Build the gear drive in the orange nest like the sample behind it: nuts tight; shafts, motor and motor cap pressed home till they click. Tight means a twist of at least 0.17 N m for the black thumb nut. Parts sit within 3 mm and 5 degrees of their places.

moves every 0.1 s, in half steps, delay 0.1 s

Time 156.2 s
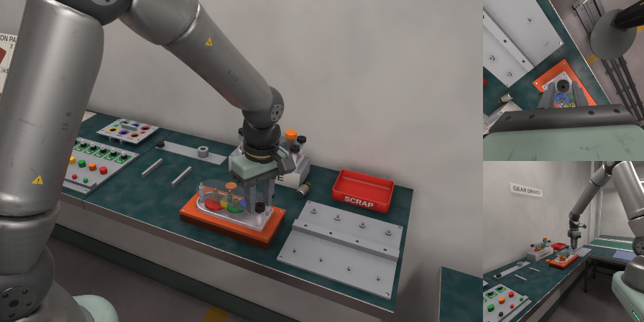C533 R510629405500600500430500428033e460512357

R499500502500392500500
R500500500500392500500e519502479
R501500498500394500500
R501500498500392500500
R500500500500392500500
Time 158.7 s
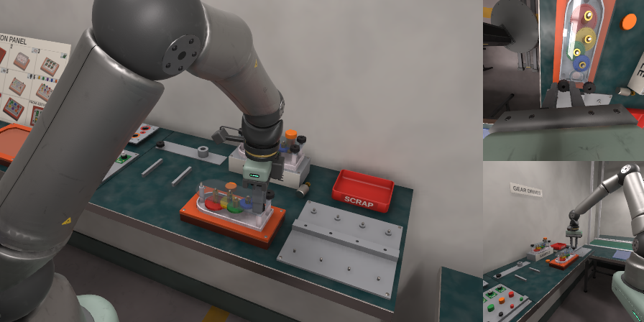C533 R511629405500600500545500589023e478518339

R500502500500610500500
R500502500500608500500e476488525
R500502500498608499500
R500502500500608500500
R500502500500610500500e479494520
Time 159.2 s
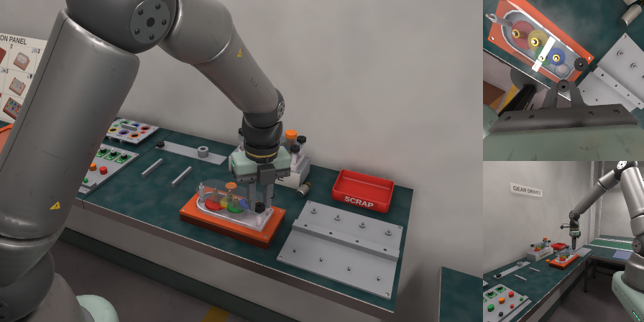C533 R511629405500600500600500506023e470514346

R500502500500610500500
R500502500500608500500
R500502500500608500500
R500502500500608500500
R500502500500608500500e487496515
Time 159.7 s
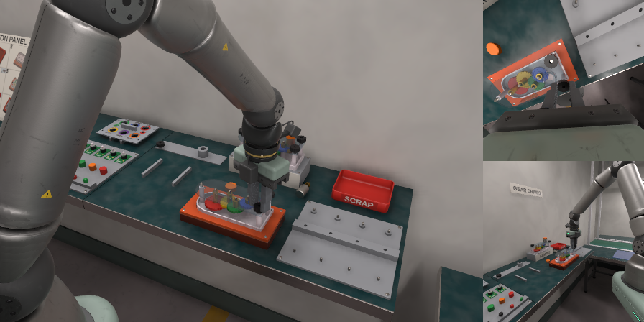C533 R511629405500600500554500416023e465513352

R500502500500610500500
R500502500500610500500
R500502500500608500500
R500502500502608501500
R500502500502610501500e489500512
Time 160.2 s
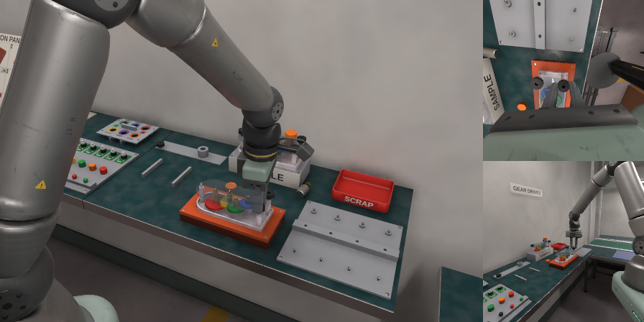C533 R511629405500600500454500411023e460512357

R500502500500610500500
R500502500500608500500
R500502500500608500500
R500502500500608500500
R500502500500608500500e490500515
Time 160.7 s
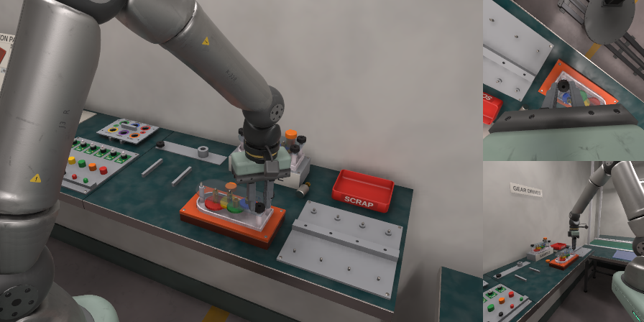C533 R511629405500600500400500496023e456512362

R500502500500602500500
R500502500500588500500
R500502500500554500500
hold
hold
